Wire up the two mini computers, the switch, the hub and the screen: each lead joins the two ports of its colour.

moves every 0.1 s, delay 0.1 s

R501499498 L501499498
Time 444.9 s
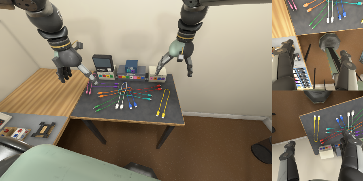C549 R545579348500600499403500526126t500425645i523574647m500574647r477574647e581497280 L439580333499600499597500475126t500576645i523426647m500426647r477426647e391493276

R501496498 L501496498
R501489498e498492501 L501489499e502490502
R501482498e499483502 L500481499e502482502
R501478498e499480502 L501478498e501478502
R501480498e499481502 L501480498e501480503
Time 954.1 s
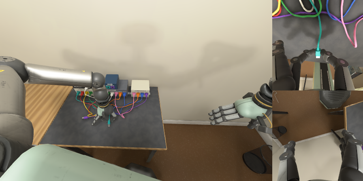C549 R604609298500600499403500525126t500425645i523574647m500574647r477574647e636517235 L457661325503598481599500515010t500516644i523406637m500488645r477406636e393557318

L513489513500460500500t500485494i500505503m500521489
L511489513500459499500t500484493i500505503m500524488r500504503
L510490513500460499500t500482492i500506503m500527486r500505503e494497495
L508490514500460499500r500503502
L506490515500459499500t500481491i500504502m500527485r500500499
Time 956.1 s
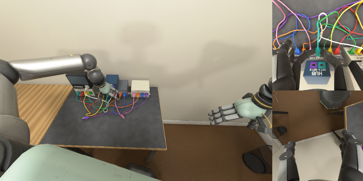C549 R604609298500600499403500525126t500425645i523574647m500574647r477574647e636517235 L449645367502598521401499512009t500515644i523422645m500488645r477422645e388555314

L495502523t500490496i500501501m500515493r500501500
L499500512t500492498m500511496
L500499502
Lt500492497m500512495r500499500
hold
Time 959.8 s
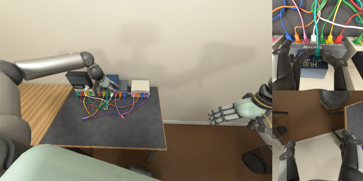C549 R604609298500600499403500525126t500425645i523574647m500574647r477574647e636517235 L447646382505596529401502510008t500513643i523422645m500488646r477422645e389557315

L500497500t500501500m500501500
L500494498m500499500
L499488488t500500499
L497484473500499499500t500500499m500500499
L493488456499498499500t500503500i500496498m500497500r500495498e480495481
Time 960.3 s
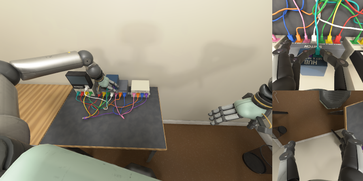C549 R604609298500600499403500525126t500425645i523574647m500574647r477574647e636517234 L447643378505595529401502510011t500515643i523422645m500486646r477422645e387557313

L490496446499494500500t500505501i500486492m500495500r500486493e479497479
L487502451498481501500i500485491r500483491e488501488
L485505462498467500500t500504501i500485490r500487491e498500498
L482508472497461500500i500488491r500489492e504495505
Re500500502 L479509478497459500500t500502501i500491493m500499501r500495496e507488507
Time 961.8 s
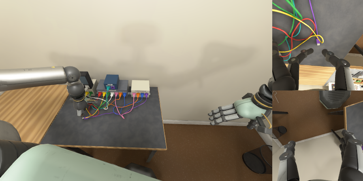C549 R605609298500600499403500525126t500425645i523574647m500574647r477574647e637517235 L413654336479598499502500400023t500521645i523398629m500481647r477398629e375553299

hold
hold
hold
hold
L493505498500497499500
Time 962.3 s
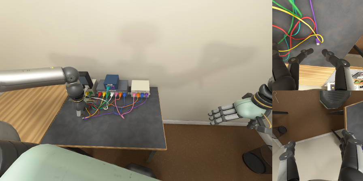C549 R604609298500600499403500525126t500425645i523574647m500574647r477574647e636517235 L413654336479598500502500400023t500521645i523398629m500481647r477397629e374553298

L487513498500494498500
L486520498500496499500
L488525498
L493526498
L499524499501500500500
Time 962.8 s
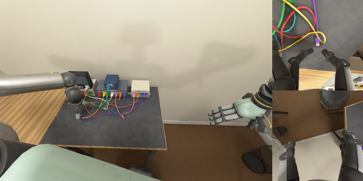C549 R605609298500600499403500525126t500425645i523574647m500574647r477574647e637517235 L407664336481598498508499400023t500521645i523398629m500481647r477397629e373556296

L503520500
L506514500
L509507500
L510503500e508498511
L509501501i500500501
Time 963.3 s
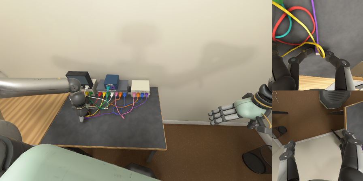C549 R605609298500600499403500525126t500425645i523574647m500574647r477574647e637517235 L410673336481598499508500400023t500521645i523397628m500481647r477397629e376559300

L506501501
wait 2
L501501499
Li500501501m500500499
Lt500499500m500502499
L502503500t500496500m500505500
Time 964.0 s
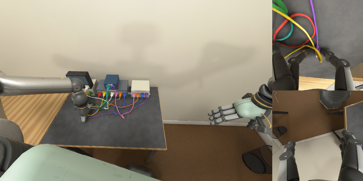C549 R605609298500600499403500525126t500425645i523574647m500574647r477574647e637517235 L412673337481598499508500400022t500521645i523397629m500481646r477397629e378558303

L502506500t500496500
L503506500m500504500e501507501
Lt500496500m500505500e501509500
L502506501m500505500
L502505501t500496500
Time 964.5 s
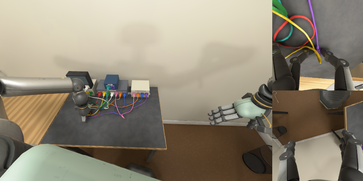C549 R604609299500600499403500525126t500425645i523574647m500574647r477574647e636517236 L412673337481598498508500400015t500518644i523397629m500486646r477397629e378560304

L502504500t500499500m500502500
L501501499t500493498i500502501m500511496r500502502
L495497498t500486494i500505504m500522489r500506505
L489492495t500480491i500506505m500530483
L489486492t500482493i500506505m500526486r500506505
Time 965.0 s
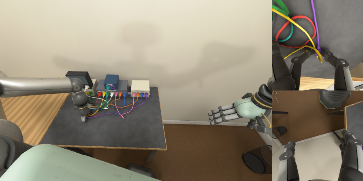C549 R605609298500600499403500525126t500425645i523574647m500574647r477574647e636517235 L411672336481598498508500400010t500517644i523400631m500490646r477401632e377560302

L492482490t500489496i500506505m500517492r500506505
L498479485500503500500t500492497i500506505m500513494r500507505
L504476481500506500500i500507505r500507505
L514476479499509500500i500507504r500507504
L522478479499512500500i500505503r500507504e501494503
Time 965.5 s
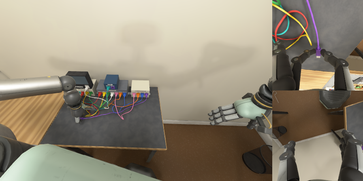C549 R605609298500600499403500525126t500425645i523574647m500574647r477574647e637517235 L410661329481598500502501400010t500517644i523409639m500489646r477410639e371558293

L524483484500512501500i500506503r500507504e506493511
L522488491500511500500t500490496i500507504m500517492r500507504
L514494496499507500500t500491497m500515494r500506503
Lt500492497i500505503m500514494
L500500499
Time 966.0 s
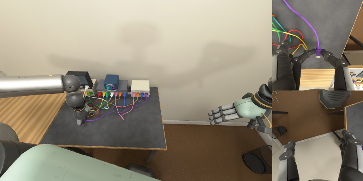C549 R604609298500600499403500525126t500425645i523574647m500574647r477574647e636517235 L420655324481598503484500401010t500517644i523418644m500489646r477420644e372555296

Lr500502501
L502499499500501500500
L512494503500508500500
L523489508501517500500
L531486512501528500500e517490522
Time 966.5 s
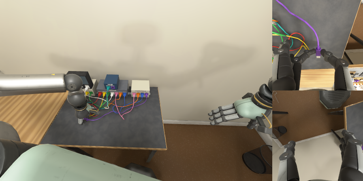C549 R605609298500600499403500525126t500425645i523574647m500574647r477574647e637517235 L423653325481598505475500403010t500517644i523420645m500489646r477422645e374555298

L536484516501537500500e520484524
L536485519501540500500t500490496i500499499m500515493e520485522
L531488520501539500500t500488495m500518491e516490516
L529490523501540499500t500486495i500500499m500521490
L527492527501541499500t500485494i500502500m500524488
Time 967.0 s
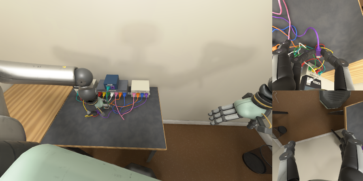C549 R604609298500600499403500525126t500425645i523574647m500574647r477574647e636517235 L441647335489598517419501442010t500516644i523420644m500489646r477422645e383549309

L525494532501541499500t500483492i500502501m500527485
L523495537501539499500t500481491m500529483
L518497543501532499500
L511500548501523499500
L506502548500512500500
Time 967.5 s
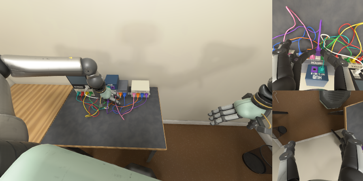C549 R604610298500600499403500525126t500425645i523574647m500574647r477574647e637517235 L454645356504598520400503505009t500516644i523422645m500489646r477422645e388548313

L503503545
L501503535501500500500
L500502524t500484493i500501500m500526486r500501500
L500500512t500486494m500523488e508497505
Lt500492497i500502500m500514494r500501500e505497503
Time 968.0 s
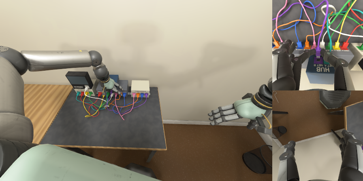C549 R604609298500600499403500525126t500425645i523574647m500574647r477574647e636517234 L456647375505598519401503512009t500516644i523423645m500489646r477423646e396549320

Li500501500
Li500499500
L499500499t500492497m500514494r500499500
L499500502502500499500
L499499506503500499500
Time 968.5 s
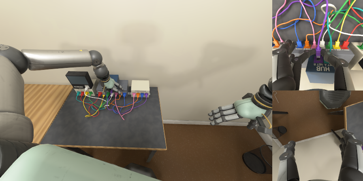C549 R604609298500600499403500525126t500425645i523574647m500574647r477574647e636517235 L456646376505598520401503512010t500517644i523422645m500489646r477423645e397548320

L499499506502500499500
L500499505
L500499505
L500499506t500491497m500515493
L499500504
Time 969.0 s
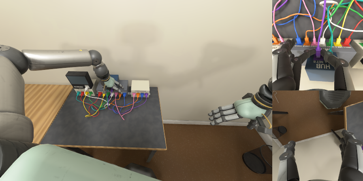C549 R604609298500600499403500525126t500425645i523574647m500574647r477574647e636517235 L456646380507597522401504512010t500516644i523422645m500489646r477422645e397548321

L499500503t500489496m500518491
Lt500487495m500521489
Lt500485494m500524488
Lt500480491i500499500m500531482r500499499
L499501505502500499500t500473485m500540472
L499501508503500499500t500473485m500540471
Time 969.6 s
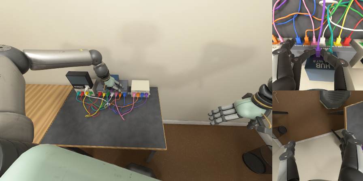C549 R604609298500600499403500525126t500425645i523574647m500574647r477574647e636517235 L456646381507597522401504512009t500516644i523422645m500489646r477422645e397548321

L499500507t500473485m500541471
L500500507
L500500504
L500500501
hold
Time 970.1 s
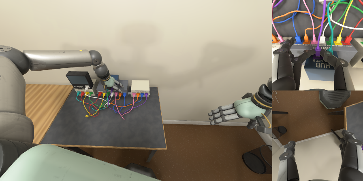C549 R604609299500600499403500525126t500425645i523574647m500574647r477574647e636517236 L456647382507597524401504512008t500515643i523421645m500489646r477422645e397549321

hold
hold
L500500500t500480491m500533480r500501500
L500500499t500493497m500513495r500501500
Lt500501500m500500501r500499500
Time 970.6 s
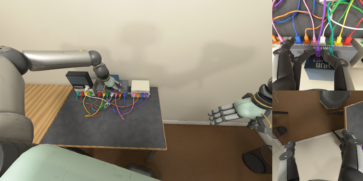C549 R604609298500600499403500525126t500425645i523574647m500574647r477574647e636517235 L456646381507597524401504512008t500515643i523421645m500489646r477422645e397549321

Lm500499500r500499500
hold
Lt500501500m500500499
L498502499499500502500t500503500m500498499
L498502499498500504500
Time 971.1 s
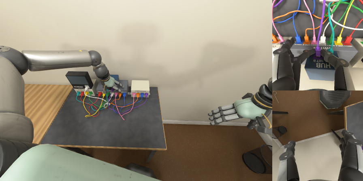C549 R604609298500600499403500525126t500425645i523574647m500574647r477574647e636517235 L456646381507597524401504512012t500516643i523421645m500487646r477421645e396549320

L498502499498500503500t500504500
Lt500505501
Lt500505501
Lt500505501
Lt500505501
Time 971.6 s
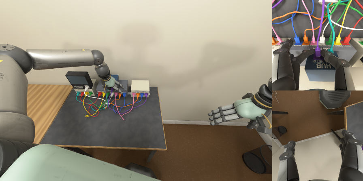C549 R604609298500600499403500525126t500425645i523574647m500574647r477574647e636517235 L456647381503597522401501512014t500517643i523421645m500485646r477421645e399548322

Lt500507503i500476484m500500501r500476484
Lt500506503m500503501
L497502499
Lt500505502m500505500
L496502499m500505500
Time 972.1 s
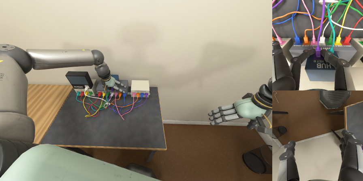C549 R604609298500600499403500525126t500425645i523574647m500574647r477574647e636517235 L456647381503597523401501512014t500518643i523399630m500487647r477399630e399549322

Lt500497500m500510496r500500501
Lt500484493i500503502m500528484r500503503
L497502503t500473486i500506505m500541469r500506505
L498501506t500471483i500506505m500544465r500506505
L498500509t500471484i500506505m500544466r500506505
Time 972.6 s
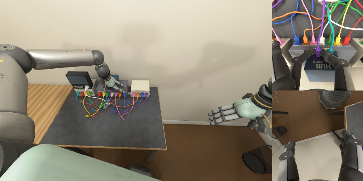C549 R604609298500600499403500525126t500425645i523574647m500574647r477574647e636517235 L456647381503598522401501512008t500515643i523402633m500490646r477401632e399549322

L499499512i500506505r500506505
L499499513i500507505r500507505
L499499514i500506504r500507505
L499500512r500506504
Li500504502r500506504
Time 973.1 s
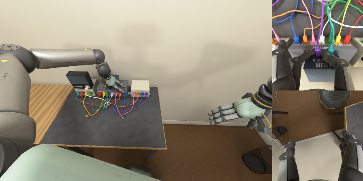C549 R604609299500600499403500525126t500425645i523574647m500574647r477574647e636517236 L456647384503598521401501512008t500515642i523411640m500489646r477410639e401549324

L498500504i500504502r500504502
L498500498i500504502
L498501498i500505503
L499500498i500505502r500503501
hold
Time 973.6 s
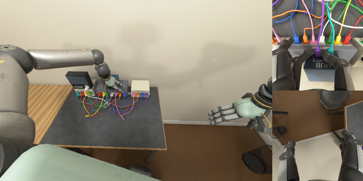C549 R604610298500600499403500525126t500425645i523574647m500574647r477574647e636517235 L456647382504597522401501512008t500515642i523417643m500489646r477415642e400549322

Li500503501r500504502
Lt500478489i500502501m500536476
L499500500t500492497i500499500m500514494r500499500
Lt500501500m500500501r500498499
L500498500m500501500
L500495499t500501500m500500499
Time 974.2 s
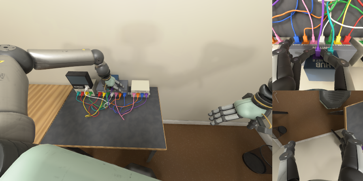C549 R604609298500600499403500525126t500425645i523574647m500574647r477574647e636517235 L456647382504597522401501512011t500516643i523419644m500487647r477418643e399549322

L499486490t500501500m500500499e495491496
L496478478500500499500t500502500m500499499e485488489
L487482461i500497499r500497499e474494481
L480490450t500503501i500488493m500495500r500489493e465500473
L470496449t500503501i500484490m500495500r500487492e462504467
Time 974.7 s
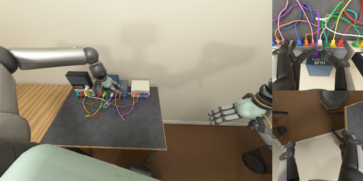C549 R604609298500600499403500525126t500425645i523574647m500574647r477574647e636517234 L452640370504597523401501512015t500518643i523417643m500486646r477415642e392545317

L462498454t500502502i500486490r500486490
L457498461r500490492
L454498466i500496496r500494495
L452498467i500493494r500496496
L451497467
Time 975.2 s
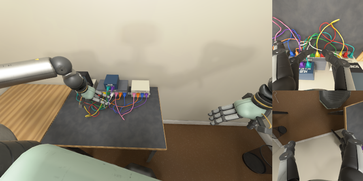C549 R604609298500600499403500525126t500425645i523574647m500574647r477574647e637517235 L429638348504597523401501512022t500520645i523404635m500481646r477401632e371551293

L451497467499500500500r500497497
L451497467i500498498r500496496
L452498468500500500500r500496496e489514439
L453498469e493501440
L459497473e497491451
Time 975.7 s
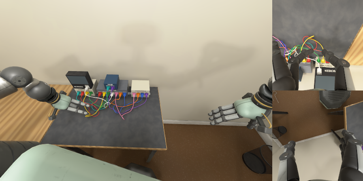C549 R605609298500600499403500525126t500425645i523574647m500574647r477574647e637517235 L402637330504597523401502512022t500520645i523398630m500481646r477401632e359561258

L468497479e500487466
L482498488
hold
hold
hold
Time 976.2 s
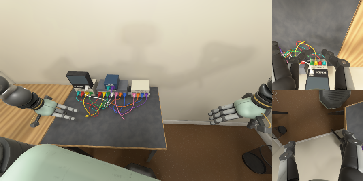C549 R605609299500600499403500525126t500425645i523574647m500574647r477574647e637517236 L391636324504597522401501512022t500520645i523398629m500481646r477401632e359557241

hold
hold
hold
hold
hold
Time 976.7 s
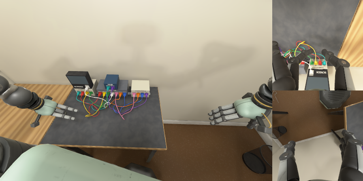C549 R605609299500600499403500525126t500425645i523574647m500574647r477574647e637517236 L391636323504597522401501512022t500520645i523398629m500481646r477401632e359557241

hold
hold
hold
hold
hold
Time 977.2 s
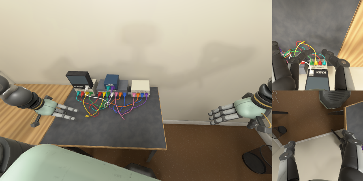C549 R605609299500600499403500525126t500425645i523574647m500574647r477574647e637517235 L391636324504597522401501512022t500520645i523398629m500481646r477401632e359557241

hold
hold
hold
hold
hold
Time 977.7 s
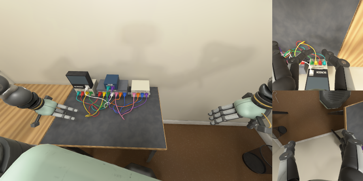C549 R605609299500600499403500525126t500425645i523574647m500574647r477574647e637517235 L391636324504597522401501512022t500520645i523398629m500481646r477401632e359557241

done
